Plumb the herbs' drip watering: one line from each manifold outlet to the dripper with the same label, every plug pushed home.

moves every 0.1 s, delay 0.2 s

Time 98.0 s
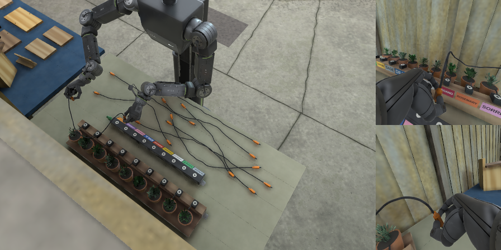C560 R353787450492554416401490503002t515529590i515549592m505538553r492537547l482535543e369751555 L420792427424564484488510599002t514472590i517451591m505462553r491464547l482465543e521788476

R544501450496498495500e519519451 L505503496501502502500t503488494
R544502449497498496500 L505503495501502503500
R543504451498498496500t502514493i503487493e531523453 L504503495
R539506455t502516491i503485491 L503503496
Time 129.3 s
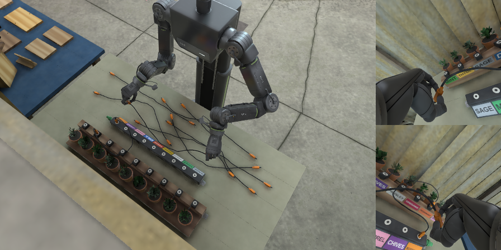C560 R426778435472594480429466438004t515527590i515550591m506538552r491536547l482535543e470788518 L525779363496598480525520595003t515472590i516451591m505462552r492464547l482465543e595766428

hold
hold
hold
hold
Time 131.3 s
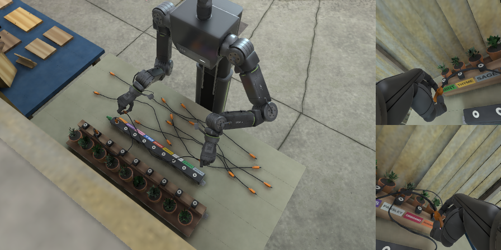C560 R421778425477592469422463449003t515528590i515549591m506538552r491536547l482535543e465787512 L512779364482597482517521596002t515472590i516451591m505463553r492464547l482465543e588771425

R483500480481510490500t503518489i503485491e490496492 L461511525504494522500t502480488i504518488
R483501481482510490500t503520487i504483489e488497494 L463512525504494522500t502481488m500499499
R483501481482510490500t503522485i504481487e486497494 L463513525504494521500t501486492i503514492r500499499l500499499
R483502482482510490500t503522485i504480487e487496494 L464513526504494521500t501490495i502510495
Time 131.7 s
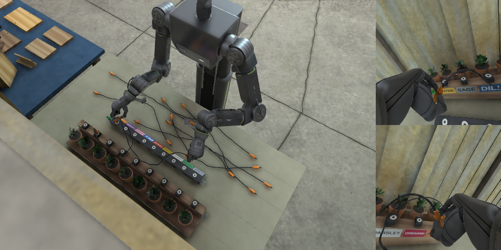C560 R415778417482586452413464467002t515529590i515549591m506538552r491536547l482535543e462786509 L498782372459590484505519598001t515471590i515451591m505463553r492464547l482465543e579779434

R483502481481510490500e488496493 L464514526504494521500
R483502481481510490500t503520487i504482488e489495492 L465515527504494522500i502511494
R483503481481510491500t503522485i504480486e489495491 L465517528504494522500
R482504480482510491500e489494489 L464519529504494521500e481510536
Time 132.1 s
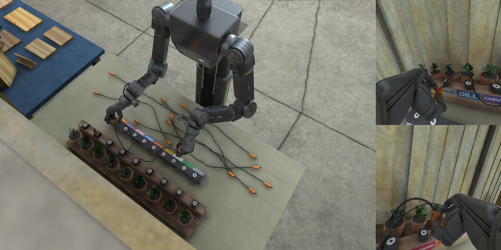C560 R409779410485576436406470485001t515530590i516549591m506538552r491536547l482535543e458785507 L484787380440578485494514599002t515471590i516451592m505462552r492463546l482464542e571786446

R482507481482510490500e490494489 L463521530504494521500e484507527
R486516486482510490500i505480485e495497494 L461525530504494521500e487504519
R492525492483509491500e499500501 L460529530504494520500e486503514
R497529496488506494500e498501505 L463531527503496514500e486501505
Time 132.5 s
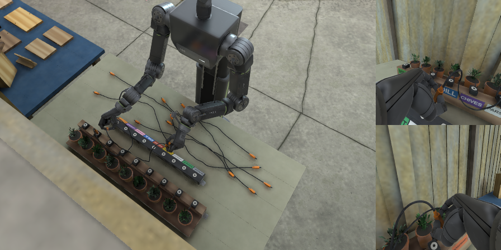C560 R403780402485562423402479502001t514530590i515549591m506538552r491536547l482535543e454783503 L471793390423562483484506598002t516471590i515451592m505462552r492463546l482464542e565789457

R500527497493503497500t503518489i504483489r500500499e493500505 L469530523501498508500t500489494l500501501e487500496
R502522497t503513492i503487493m500501499r500501499l500501499e491498503 L477527516t501487493i503513493e490499489
R502518498t502510494i502490495e491498502 L484524509t501484491i503515491e493499486
R502512498e492498501 L491518505t501483490i504517489e496498487
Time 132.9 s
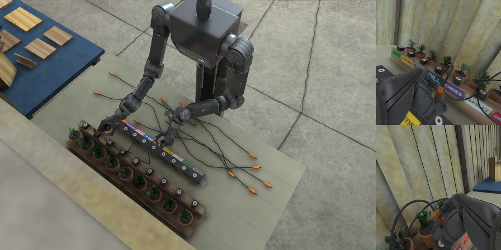C560 R401789400483552417402487511001t514529590i515549591m506538552r491536547l482535543e453783505 L459803398415550481478501598002t515471590i515451592m505462552r492463546l482465542e560789457

R501508499m500500501l500500501e492498501 L496512502t501487493i503513492e498499488
R501503500 L499506501t500490495i502511494
hold
hold
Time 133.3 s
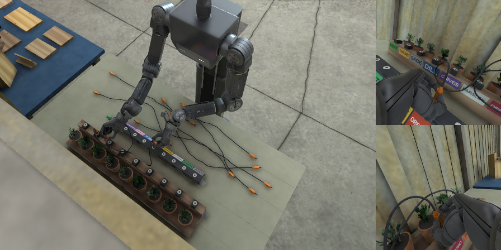C560 R402794399483552416402487512002t515528590i516549591m505538552r491537546l481536542e451783506 L455809400415549481478501598002t515471590i515451592m505462552r492463546l481465543e559789454

hold
hold
hold
L502500500
hold
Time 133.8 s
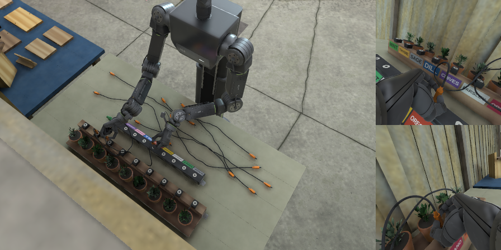C560 R402794399483552416402487511002t515528590i516549591m505538553r491537546l481536543e450783506 L455810400415549481478501598002t515471590i515451592m505462552r492463546l481465543e559789454

hold
hold
hold
R501502499496500500500e496499502 L499501500498500500500
R501506498492499500500e493499504 L497504500496501500500e497499494
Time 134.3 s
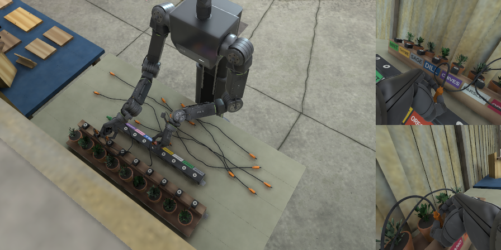C560 R402794399483552416402487511002t515528590i516549591m505538553r491537546l481536543e450783506 L455810400415549481478501598002t515471590i515451592m505462552r492463546l481465543e559789454

R501507498491499500500e491498505 L496505500496501500500e498498491
R501507499493499500500e492498504 L497506500497501500500e499498490
R501506500496499500500e493498502 L499505500498500500500e499499493
R501506501e494498501 L501506500
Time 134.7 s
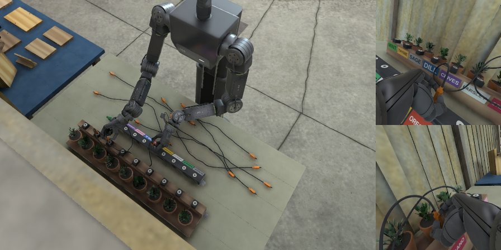C560 R402796398484545412401488512002t515528590i516549591m505538553r491537546l481536543e448782507 L454812399415549480479504598002t515471590i515451592m505462552r492463546l481465543e559788452

R501505501e496498500 L501505501
R501505500e498499499 L501504501
R501505500e500500498 L501503501501500496500
R500506499t501512494i502489494r500499500e501500497 L501504501502500493500t501487493i503513492
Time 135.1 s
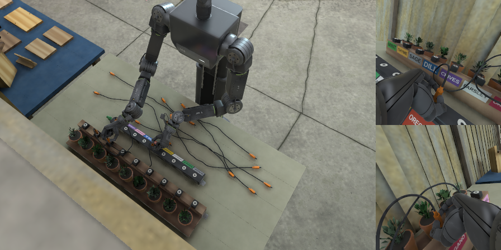C560 R402798398484543411401488511002t515529590i516549591m505538553r491537546l481536543e447782508 L454813399415548479479506598002t515471590i515451592m505462552r492463546l481465543e559788451

Rt501514493i502487493e501500498 L501504500502500492500t501485492i503515490
R500503500t502516491i503485491 L501504501502500492500t502483490i504517488
Rt502518489i503484489 Lt502481488i504519486
Rt502520488i503482488 Lt502479486i505520484
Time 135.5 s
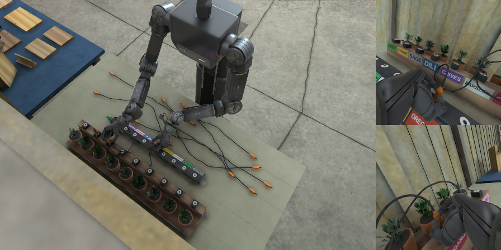C560 R402799398484543411401488511002t515529590i516549591m505538553r492536547l481536543e447782507 L455814399419555480480505598002t515471590i515451592m505462552r492463546l481465543e558788450

Rt503522486i505480486 Lt502478485i505521483
Lt502478486
hold
hold
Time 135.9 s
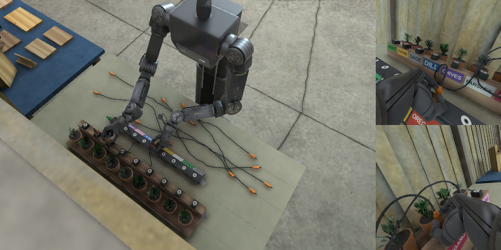C560 R402799398484543411401488511002t515529590i515549591m505538553r492536547l481536543e447782507 L454815399420557480480505598002t516471590i515451592m505462552r492463546l481465543e558788449

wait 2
R501502502502500500500 L501501502501500495500
R502503502503500501500 L502502502502500491500
R502505502504500502500 L502504502501500488500
R502507502504501503500 L502506502499500489500
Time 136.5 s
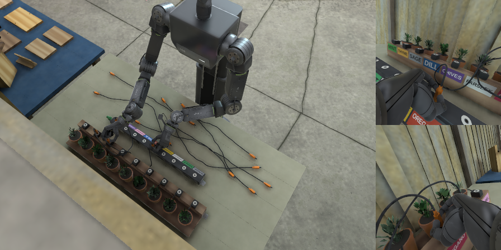C560 R402799398484544412401487511001t515529590i515549591m505538553r492536547l481536543e446782507 L455815399422559480480506598002t516471590i515451592m505462552r492463546l481465543e557788449

R502510502504501504500 L502508502497500491500
R502511502503500505500 L502510502496500492500
R502512501502500505500 L502510502496500494500
R502511501502500505500 L502510502497499494500
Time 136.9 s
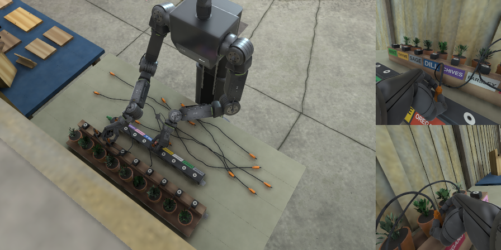C560 R402800398482547414402483511001t517530590i515549591m505538553r492536547l481536543e447782507 L455816399429567479481510598002t517470590i515451592m505462552r492463546l481465543e555787448

R501512501 L502512502498499495500
R501513501503500503500 L501512501499499495500
L501512501
L501511501500500497500
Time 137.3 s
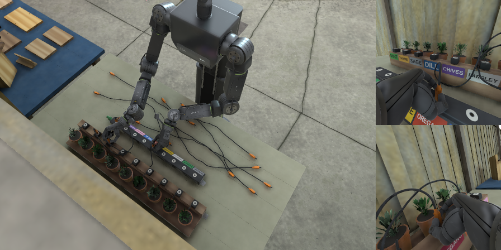C560 R402801398479547414403477510001t519531589i515549591m505538553r492536547l481536543e447782506 L455817399433570475481516597001t519470589i516450591m505462552r492463546l481465543e553787448

hold
hold
hold
R501507501 L501507501
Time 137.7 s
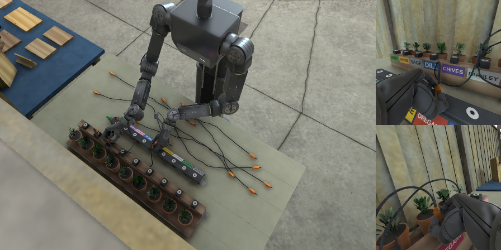C560 R402802398479548415404475510000t520532588i515550591m505538553r492536547l481536543e447782506 L455817400434571475481517597001t520469589i516450591m505462552r492463546l481465543e553787448

R501504501500501499500t499514491i504483489 L501504501t499485491i503518489
R501501500t499505497i501493497 L501501501t499494497i501507497
R501499500t500499500i500499500 L500499501t500501500i500500501
R501499501t500499500i500501500 L500498501t500501500i500499500
Rt500498500i500501500 Lt500502500i500498500
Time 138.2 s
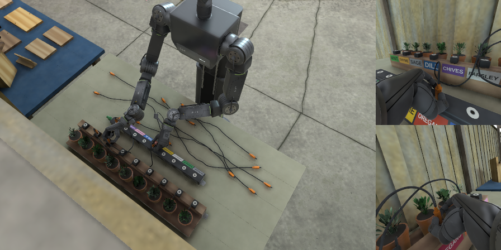C560 R402801398479548415404476510001t520531588i515551591m505538553r492536547l481536543e447782506 L455817400435572475481517597001t520469589i516450591m505462552r492463546l481465543e554788449

R502499501t500498500i500502500 Lt500502500i499498499
R502497502t499494501i499505499m500499501r500499501l500499501 L501498501t499506501i499495499m500501502r500501501l500500501
R502492504t496490502i499507499m500499505l501498504e496499504 L503495502t497510502i499493500m500501505r500503503
R502486507t495492503m500498506r500499504l500499503e490498508 L505491502t495507502i499495500m500502506r500501504l501502504
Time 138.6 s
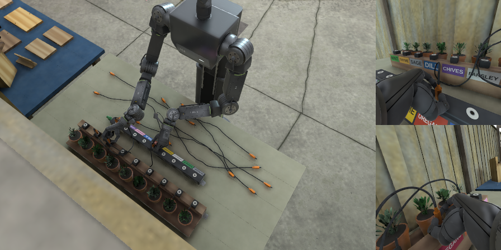C560 R402801398479548415404476511004t520529588i515553592m505538553r492536547l481536543e448782507 L455817400435572475481516597005t520472589i515447591m505462552r492463546l481465543e554788449

R503476509t496496501i500503500m500499506l501499504e488498510 L507484503t496504500m500501506r500502504l501503504e506499496
R502466511t497499500m500500505r500499506e488498511 L507478503m500500505r500501505l501501505e506499496
R498457516i500499501r500499504e486497514 L506470503t499500500m500500504l500500503e505499495
R491453523m500500502r500499504l500500501 L506465502t499500500r500500503l500500502e502499495
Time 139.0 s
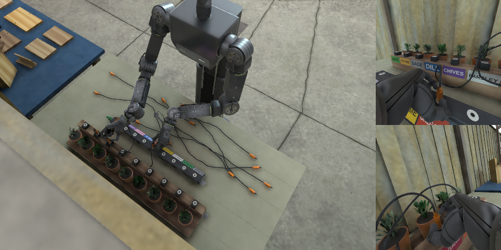C560 R403796400479548415404476511015t516521591i514559591m505536559r492535550l482534547e444782510 L457813400435572475481516597015t515480590i514441591m505464559r492466551l482467547e556787448

R483459535m500500501l500500501 L504460502499501497500l500500501e499498492
R477469546l500500501 L503458502498504493500r500500502l500500501e495497488
R473480554r500500501 L504458504497506489500r500500501e493495484
R472487557l500500501 L507459507496508485500e493495486
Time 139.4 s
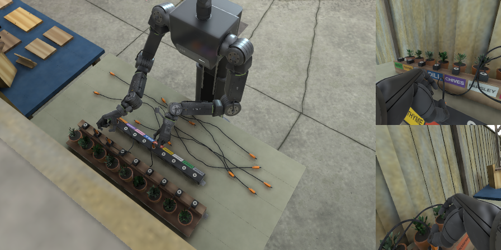C560 R399781409479548415403476511014t514521590i514559592m505537562r492534555l482534548e438780519 L458801401436573475482517597015t514480590i514441591m505464562r492466554l482467549e556787446

R471492558502499501500 L512464512495510483500e491502508
R471494558506498502500 L518469516495511481500e488508538
R472496558511496504500l501499501 L523477520494511481500e488511559
R474497557516495506500 L527484522494510481500e490508565
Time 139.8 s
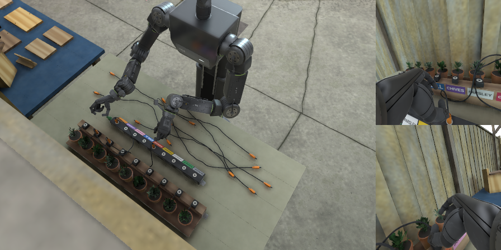C560 R389777428479549416403476510014t514521590i514558592m505537562r492534556l482533549e430775539 L461788403447582478495524597015t514480590i514441591m505464562r492466555l482467550e553787447

R477499554520494507500 L528491523494509481500e495504559
R479500551522494507500 L528496522495509481500e499500551
R482502549522493507500 L528500520495509481500e503498543
R484503548522493507500 L527502519495510482500e506497537
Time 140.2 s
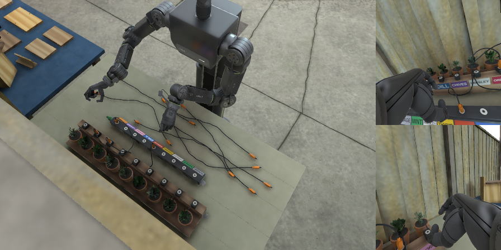C560 R380777448480563425405469499014t514521590i514558592m505537562r492534556l482533550e420760558 L470783411464590477513529595015t514480590i514441591m505464562r492466555l482467550e551789467

R487505547522493507500 L525505520495510482500e510497531
R489506546522494507500 L524506520495509483500e513497526
R491508546522494507500e476407508 L523509519495509483500e515497521
R495509543522493506500e469386483 L522511518495509484500e518497518
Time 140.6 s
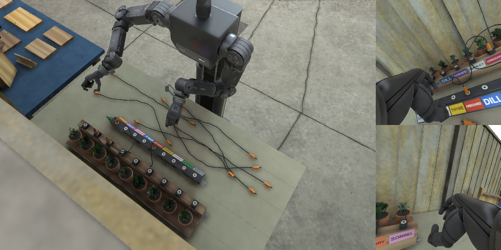C560 R374779465480578441409463482014t514521590i514558592m505537562r492534556l482533550e413738570 L479784418481595475530530591015t514480590i514441591m505464562r492466555l482467550e554788479

R497511541522493506500e474390468 L521512518496509484500e519497514
R498511541522493506500 L520514517496508484500e521496511
R499512544522494507500 L520515516496508484500e521496510
R501514545522494507500 L519516516496508484500e520494514
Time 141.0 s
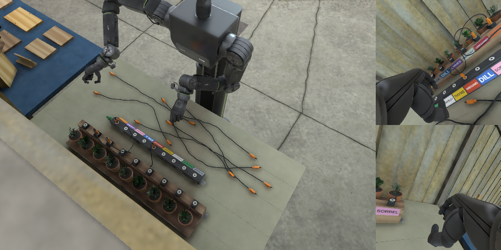C560 R372783480478589461414463465014t514521590i514558592m505537562r492534556l482533550e405704563 L487788424497596471545528585015t514480590i514441591m505464562r492466555l482467550e561787484

R503516545522494507500 L519517517496509484500e518492520
R505518543522493507500 L518519516496509484500e516490525
R508520541522493507500 L518520515496508484500e516489525
R510521540522493507500 L518521514496508485500e517490518
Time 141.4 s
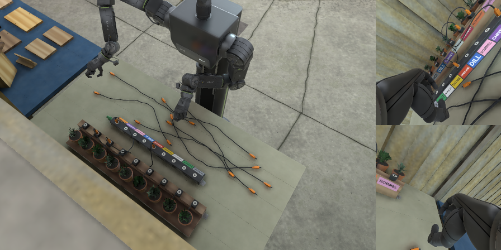C560 R372788495472594482420467450014t514521590i514558592m505537562r492534556l482533550e405693558 L494793429511593465558522578015t514480590i514441591m505464562r492466555l482467550e568785490

R512523540522493507500 L517522515496508485500e520492509
R512525540522493507500 L517524514496508485500e521494503
R513527540522493507500 L517525514496508485500e520495500
R513529540522494507500 L516527514496508486500
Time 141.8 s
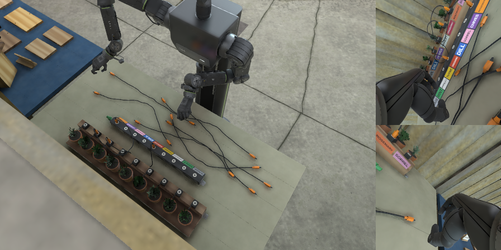C560 R375796510465594504427475436014t514521590i514558592m505537562r492534556l482533550e404693556 L500800434524588459569514571015t514480590i514441591m505464562r492466555l482467550e575782494

R512533540522494507500 L515529513496508486500
R512536538521494506500 L514530512497508486500
R511538533519494506500 L511530509498506489500
R509536526516495505500 L508527507
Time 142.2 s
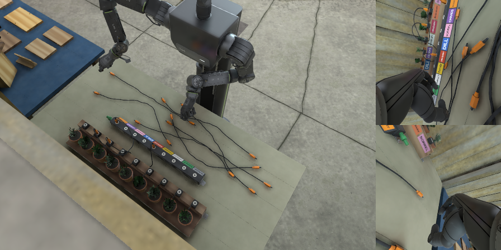C560 R378806524456587524434487426014t514521590i514558592m505537562r492534556l482533550e403702558 L505809438535580452577505564015t514480590i514441591m505464562r492466555l482467550e581780494

R507530517513496504500 L505522504499501498500
R504523509509497503500 L503516502
R503514503 L502510500
hold
